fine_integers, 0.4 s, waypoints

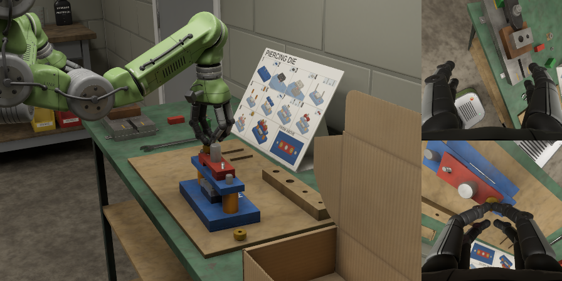R 508 -145 163, 1 -1 -100, -57 82 -1, 0, tips 19 -8 146, 18 7 146, -18 10 147, -18 -10 147. L 285 522 166, 45 21 -87, 86 -38 35, 126, tips 18 74 147, 18 -74 147, -18 -74 147, -18 74 147. Base. Camera 14 -1324 616, 36 87 -34, 92 -40 -4
50763,-14450,16313,-9390,29910,-149,0,1873,-825,14596,1842,700,14578,-1842,1027,14668,-1842,-1031,14677,28543,52206,16619,24257,16948,7695,12610,1842,7400,14657,1842,-7408,14654,-1842,-7408,14654,-1842,7408,14653,0,0,0

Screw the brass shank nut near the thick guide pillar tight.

50711,-14363,16531,-9713,29850,59,2077,1895,-1811,14953,1842,1789,14982,-1842,995,14626,-1842,-1098,14702,28694,52170,16584,24266,16953,7679,12610,1842,7402,14657,1842,-7410,14652,-1842,-7410,14652,-1842,7410,14653,-34,6,5
